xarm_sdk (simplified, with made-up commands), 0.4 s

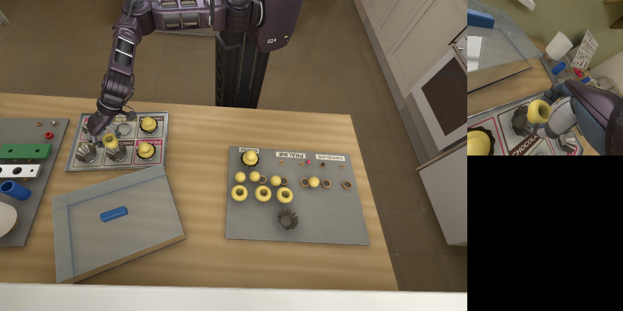R 232 -692 108, 0 1 -100, 14 -99 -1, 41, tips 13 12 104, 20 66 105, 5 66 105, -9 35 49, -18 35 44. Base. Camera 754 -566 770, -40 28 -87, 46 89 7
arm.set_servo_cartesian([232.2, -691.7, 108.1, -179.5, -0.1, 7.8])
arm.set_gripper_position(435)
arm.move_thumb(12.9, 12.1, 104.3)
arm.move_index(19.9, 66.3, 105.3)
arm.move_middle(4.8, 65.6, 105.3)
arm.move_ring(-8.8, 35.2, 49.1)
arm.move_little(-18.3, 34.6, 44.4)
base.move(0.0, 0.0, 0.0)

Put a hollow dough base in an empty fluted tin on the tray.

arm.set_servo_cartesian([230.1, -695.2, 71.8, -180.1, -0.1, 3.0])
arm.set_gripper_position(276)
arm.move_thumb(11.9, 18.9, 104.2)
arm.move_index(19.8, 63.8, 105.0)
arm.move_middle(5.4, 61.3, 104.5)
arm.move_little(-18.0, 34.6, 44.4)
base.move(0.1, 0.2, 0.0)
